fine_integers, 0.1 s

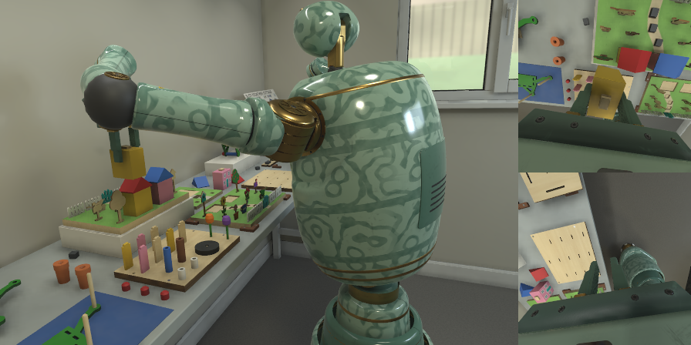R 403 -440 207, 0 -1 -100, -96 -27 0, 22. L 488 342 239, 0 1 -100, 16 -99 -1, 43. Base. Camera -338 862 420, 61 -75 -25, -79 -62 -5
40349,-44034,20663,25003,-18937,66,2241,48819,34229,23889,-31208,-2462,52,4348,0,0,0

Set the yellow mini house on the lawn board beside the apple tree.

40383,-44058,20673,25007,-18944,63,2241,49338,29327,23816,-31375,328,89,3300,2,-1,-1
